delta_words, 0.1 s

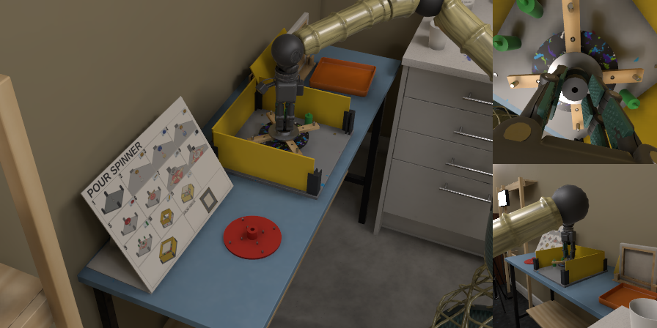R 103 1074 1479, 0 100 0, -1 0 100, 33. Base. Camera 1173, 0 64 77, 100 1 0

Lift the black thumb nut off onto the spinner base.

R up 3 ccw 2 close 10 B500500500
